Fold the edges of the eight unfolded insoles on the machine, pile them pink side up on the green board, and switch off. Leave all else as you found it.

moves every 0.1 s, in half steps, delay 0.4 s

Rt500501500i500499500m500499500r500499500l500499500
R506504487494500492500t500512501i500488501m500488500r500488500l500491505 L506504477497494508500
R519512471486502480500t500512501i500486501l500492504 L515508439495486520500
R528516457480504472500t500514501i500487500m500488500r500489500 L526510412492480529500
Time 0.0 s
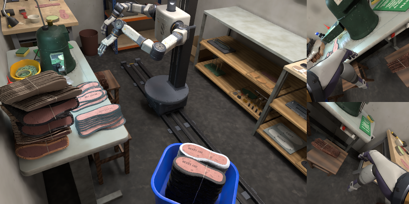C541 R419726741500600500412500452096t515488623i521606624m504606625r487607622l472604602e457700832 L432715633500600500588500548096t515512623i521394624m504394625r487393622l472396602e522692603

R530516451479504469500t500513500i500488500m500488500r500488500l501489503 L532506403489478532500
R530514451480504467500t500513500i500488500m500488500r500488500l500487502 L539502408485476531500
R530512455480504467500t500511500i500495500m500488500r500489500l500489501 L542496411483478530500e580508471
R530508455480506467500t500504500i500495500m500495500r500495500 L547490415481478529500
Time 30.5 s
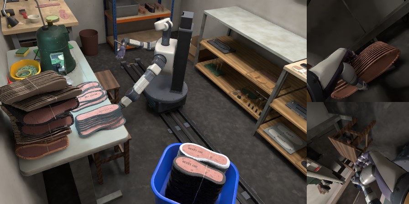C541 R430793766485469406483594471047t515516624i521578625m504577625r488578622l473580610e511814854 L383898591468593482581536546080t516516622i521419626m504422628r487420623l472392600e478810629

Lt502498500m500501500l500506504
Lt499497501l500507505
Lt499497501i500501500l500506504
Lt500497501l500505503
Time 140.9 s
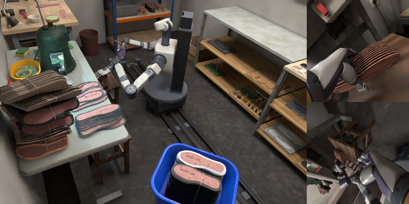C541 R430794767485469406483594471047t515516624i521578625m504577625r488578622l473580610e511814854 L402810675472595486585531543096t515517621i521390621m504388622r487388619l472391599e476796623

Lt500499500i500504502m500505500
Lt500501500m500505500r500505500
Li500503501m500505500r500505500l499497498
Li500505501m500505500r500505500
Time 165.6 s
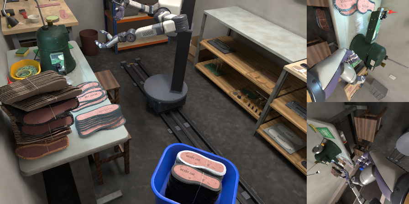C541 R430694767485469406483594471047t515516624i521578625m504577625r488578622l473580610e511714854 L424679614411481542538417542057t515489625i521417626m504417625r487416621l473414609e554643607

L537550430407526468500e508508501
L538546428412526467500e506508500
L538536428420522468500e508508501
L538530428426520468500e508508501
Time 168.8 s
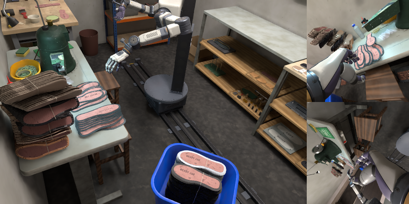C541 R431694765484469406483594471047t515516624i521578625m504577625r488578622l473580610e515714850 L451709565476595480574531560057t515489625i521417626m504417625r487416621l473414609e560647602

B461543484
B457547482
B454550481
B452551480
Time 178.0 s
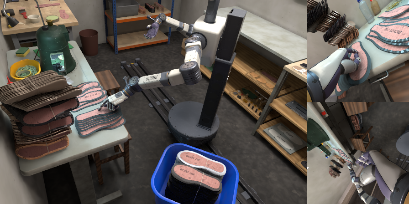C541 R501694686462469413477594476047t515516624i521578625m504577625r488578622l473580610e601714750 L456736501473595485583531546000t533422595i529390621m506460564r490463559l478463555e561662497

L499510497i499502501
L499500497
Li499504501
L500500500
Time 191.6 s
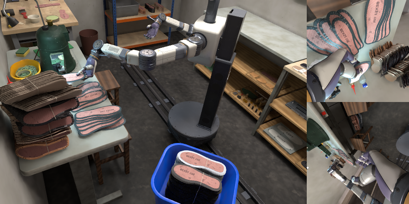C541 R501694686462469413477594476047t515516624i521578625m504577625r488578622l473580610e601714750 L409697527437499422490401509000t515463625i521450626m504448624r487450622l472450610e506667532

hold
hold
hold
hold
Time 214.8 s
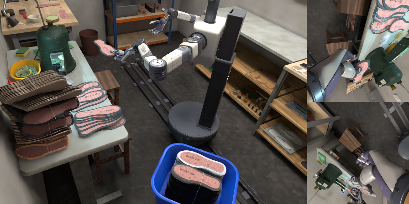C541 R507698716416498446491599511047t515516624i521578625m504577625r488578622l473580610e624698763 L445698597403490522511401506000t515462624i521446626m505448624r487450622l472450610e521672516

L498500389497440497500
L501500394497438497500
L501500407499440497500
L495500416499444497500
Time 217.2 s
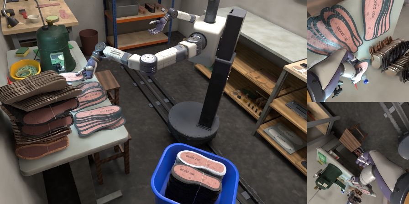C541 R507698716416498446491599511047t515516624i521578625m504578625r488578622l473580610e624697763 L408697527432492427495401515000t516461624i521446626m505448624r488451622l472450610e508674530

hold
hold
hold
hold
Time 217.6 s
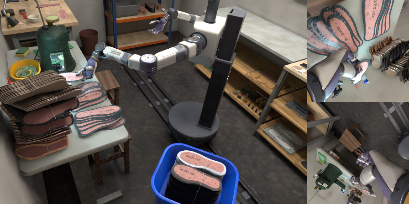C541 R507698716416498446491599511047t515516624i521578625m504577625r488578622l473580610e624697763 L408697527432492427495401515000t516461624i521446626m505448624r488451622l472450610e508674530

hold
hold
hold
hold
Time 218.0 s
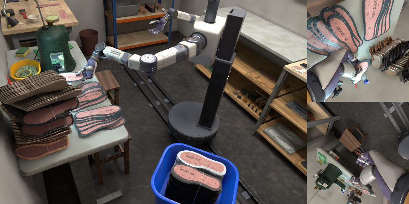C541 R507698716416498446491599511047t515516624i521578625m504577625r488578622l473580610e624697763 L408697527432492427495401515000t516461624i521446626m505448624r488451622l472450610e508674530

hold
hold
hold
hold
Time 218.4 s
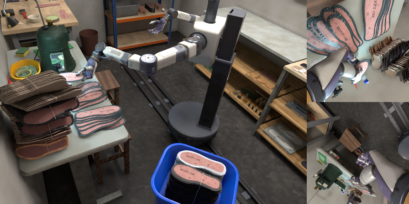C541 R507698716416498446491599511047t515516624i521578625m504577625r488578622l473580610e624697763 L408697527432492427495401515000t516461624i521446626m505448624r488451622l472450610e508674530

hold
hold
Lt500487495i500508497m500502499
hold
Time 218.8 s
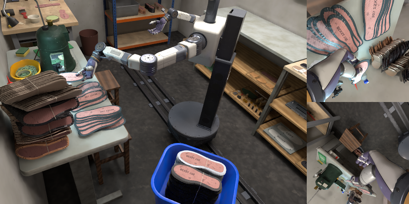C541 R507698716416498446491599511047t515516624i521578625m504577625r488578622l473580610e624697763 L408697527432492427495401515000t516461624i521446626m505448624r488451622l472450610e508674530

hold
hold
hold
hold
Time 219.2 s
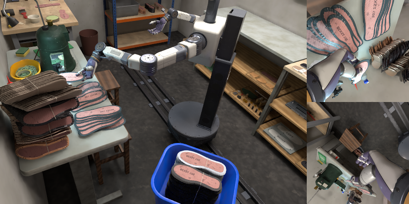C541 R507698716416498446491599511047t515516624i521578625m504577625r488578622l473580610e624697763 L408697527432492427495401515000t516461624i522446626m505448624r488451622l472450610e508674530

hold
hold
hold
hold
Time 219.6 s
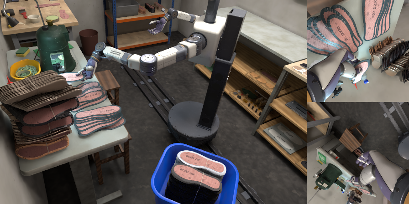C541 R507698716416498446491599511047t515516624i521578625m504577625r488578622l473580610e624697763 L408697527432492427495401515000t516462624i522446626m505448624r488451622l472450610e508674530

hold
hold
hold
hold
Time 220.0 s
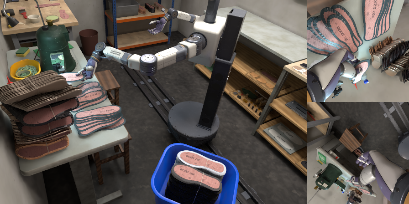C541 R507698716416498446491599511047t515516624i521578625m504577625r488578622l473580610e624697763 L408697527432492427495401515000t516462624i522446626m505448624r488451622l472450610e508674530

hold
hold
hold
hold
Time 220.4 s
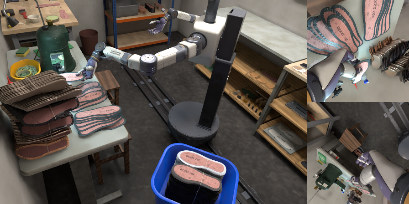C541 R507698716416498446491599511047t515516624i521578625m504577625r488578622l473580610e624697763 L408697527432492427495401515000t516462624i522446626m505448624r488451622l472450610e508674530

hold
hold
hold
hold
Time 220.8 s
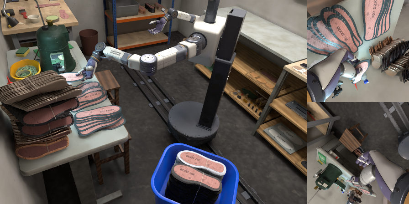C541 R507698716416498446491599511047t515516624i521578625m504577625r488578622l473580610e624697763 L408697527432492427495401515000t516462624i522446626m505448624r488451622l472450610e508674530

hold
hold
hold
hold
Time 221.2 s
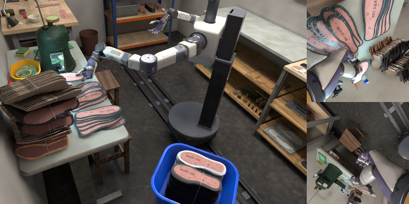C541 R507698716416498446491599511047t515516624i521578625m504577625r488578622l473580610e624697763 L408697527432492427495401515000t516462624i522446626m505448624r488451622l472450610e508674530

hold
hold
hold
hold
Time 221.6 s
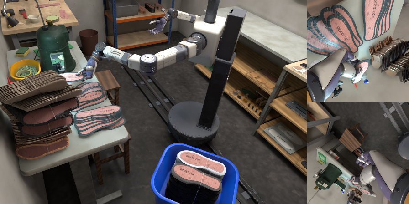C541 R507698716416498446491599511047t515516624i521578625m504577625r488578622l473580610e624697763 L408697527432492427495401515000t516462624i522446626m505448624r488451622l472450610e508674530

hold
hold
hold
hold
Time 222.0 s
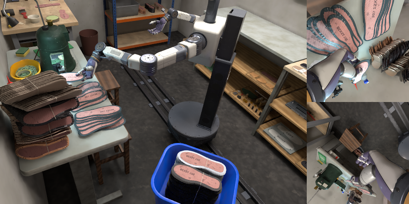C541 R507698716416498446491599511047t515516624i521578625m504577625r488578622l473580610e624697763 L408697527432492427495401515000t516462624i522446626m505448624r488451622l472450610e508674530

hold
hold
hold
Li499507497m500501500r500502499
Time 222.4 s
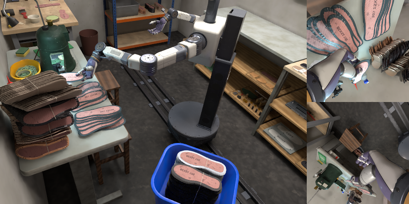C541 R507698716416498446491599511047t515516624i521578625m504577625r488578622l473580610e624697763 L408697527432492427495401515000t516462624i522446626m505448624r488451622l472450610e508674530

hold
hold
hold
hold
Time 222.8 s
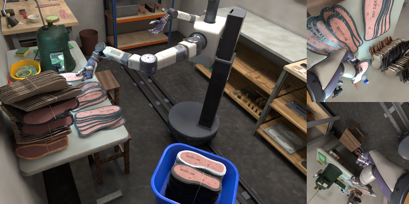C541 R507698716416498446491599511047t515516624i521578625m504577625r488578622l473580610e624697763 L408697527432492427495401515000t516462624i522446626m505448624r488451622l472450610e508674530

hold
hold
hold
hold
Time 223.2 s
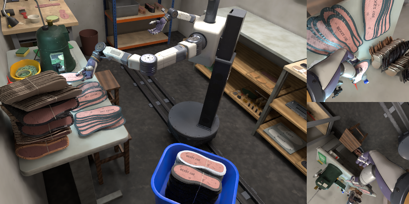C541 R507698716416498446491599511047t515516624i521578625m504577625r488578622l473580610e624697763 L408697527432492427495401515000t516461624i522446626m505447624r487450622l472450610e508674530

hold
hold
hold
hold
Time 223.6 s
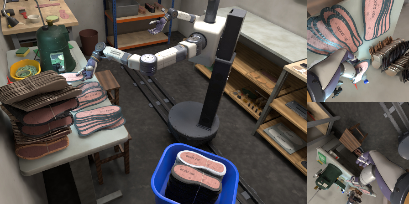C541 R507698716416498446491599511047t515516624i521578625m504577625r488578622l473580610e624697763 L408697527432492427495401515000t516461624i522446626m505447624r487450622l472450610e508674530

hold
hold
hold
hold
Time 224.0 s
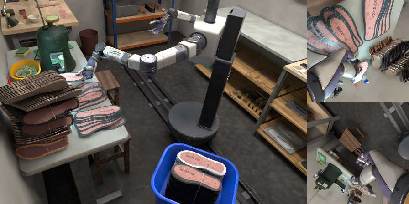C541 R507698716416498446491599511047t515516624i521578625m504577625r488578622l473580610e624697763 L408697527432492427495401515000t516461624i522446626m505447624r487450622l472450610e508674530

hold
hold
hold
hold
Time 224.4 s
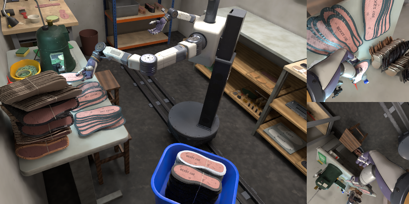C541 R507698716416498446491599511047t515516624i521578625m504577625r488578622l473580610e624697763 L408697527432492427495401515000t516461624i522446626m505447624r487450622l472450610e508674530

hold
hold
hold
Lm500502498
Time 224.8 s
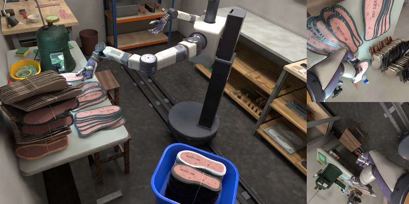C541 R507698716416498446491599511047t515516624i521578625m504577625r488578622l473580610e624697763 L408697527432492427495401515000t516461624i522446626m505447624r487450622l472450610e508674530

hold
hold
hold
hold
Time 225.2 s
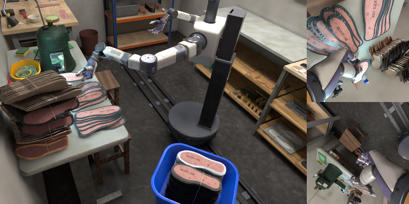C541 R507698716416498446491599511047t515516624i521578625m504577625r488578622l473580610e624697763 L408697527432492427495401515000t516461624i522446626m505447624r487450622l472450610e508674530

hold
hold
hold
hold
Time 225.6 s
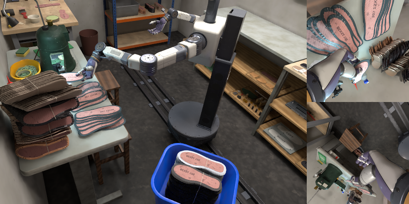C541 R507698716416498446491599511047t515516624i521578625m504577625r488578622l473580610e624697763 L408697527432492427495401515000t516461624i522446626m505447623r487451622l472450610e508674530

hold
hold
hold
hold
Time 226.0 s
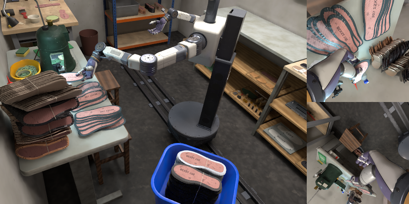C541 R507698716416498446491599511047t515516624i521578625m504577625r488578622l473580610e624697763 L408697527432492427495401515000t516461624i522446626m505447623r487451622l472450610e508674530

hold
hold
hold
hold
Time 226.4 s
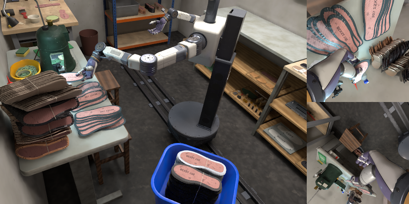C541 R507698716416498446491599511047t515516624i521578625m504577625r488578622l473580610e624697763 L408697527432492427495401515000t516461624i522446626m505447623r487451622l472450610e508674530

hold
hold
Lm500502500r501503498
hold
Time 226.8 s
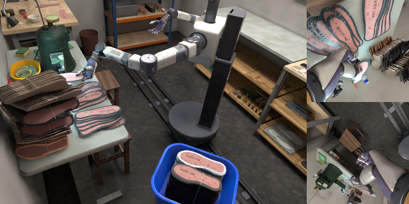C541 R507698716416498446491599511047t515516624i521578625m504577625r488578622l473580610e624697763 L408697527432492427495401515000t516461624i522446626m505447623r487451622l472450610e508674530

hold
hold
hold
hold
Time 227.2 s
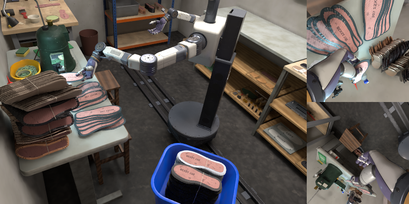C541 R507698716416498446491599511047t515516624i521578625m504577625r488578622l473580610e624697763 L408697527432492427495401515000t516461624i522446626m505447623r487451622l472450610e508674530

hold
hold
hold
hold
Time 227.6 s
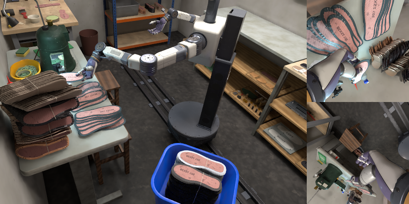C541 R507698716416498446491599511047t515516624i521578625m504577625r488578622l473580610e624697763 L408697527432492427495401515000t516461624i522446626m505448624r488451621l472450610e508674530

Lr500502499
hold
hold
L473502512497504501500
